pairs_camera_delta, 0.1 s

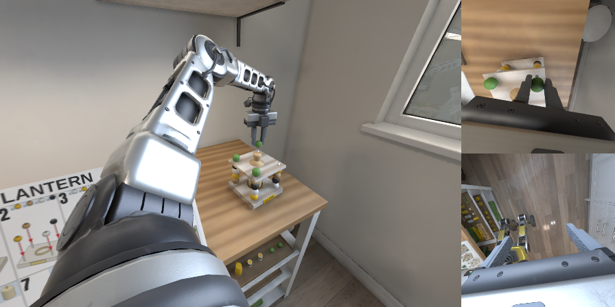R 399 154 -230, 0 87 49, 47 44 -77, 110. L 109 -48 665, 0 87 50, 97 -13 23, 26. Base. Head 62 30. Camera 466, 0 -87 -50

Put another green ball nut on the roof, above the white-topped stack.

R: position x=+0 y=+0 z=+0 | L: position x=+0 y=+2 z=+1 grip=-14 | head pan=-0.1 tilt=+0.0
